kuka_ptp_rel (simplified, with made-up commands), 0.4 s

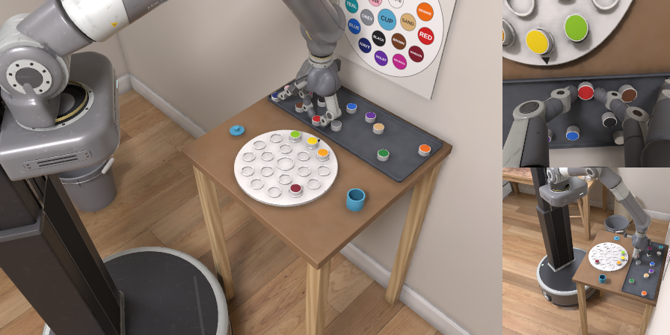R joints 0 61 22 87 -42 44 -89, 641 171 830, -1 2 -100, -42 91 2, 23, tips 0 -25 176, 30 120 161, 0 22 178, -30 123 158. Torso joints 853. Base. Camera 312 -786 1687, 10 69 -72, 98 -21 -7

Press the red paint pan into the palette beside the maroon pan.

PTP_REL {A1 0.13, A2 -0.64, A3 0.18, A4 0.33, A5 0.08, A6 0.37, A7 -0.17}
GRIP(7.9)
SET_thumb({thumb_x 0.0, thumb_y 3.4, thumb_z -1.2})
SET_index({index_x 0.0, index_y -11.3, index_z 8.8})
SET_middle({middle_x 0.0, middle_y -4.4, middle_z -1.7})
SET_ring({ring_x 0.0, ring_y -9.5, ring_z 6.7})
